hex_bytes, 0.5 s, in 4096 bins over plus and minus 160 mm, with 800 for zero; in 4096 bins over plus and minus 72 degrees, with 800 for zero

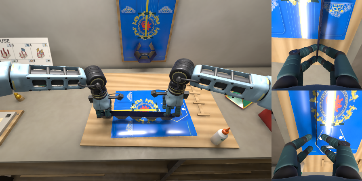R 150 476 320, 0 100 0, 2 0 100, 22, tips 19 -19 131, 19 19 130, -19 19 130, -19 -19 130. L -141 508 327, 0 100 0, 6 0 -100, 0, tips 19 8 128, 19 -3 127, -19 -6 128, -19 6 128. Base. Head 0 47. Camera 579, 0 73 68, 100 0 0

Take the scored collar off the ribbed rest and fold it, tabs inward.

7FD7F5928800800800EE18008338068007E38198007E381980081D819800800800800800800FFF800800800800800800800800800800800800800800800800800
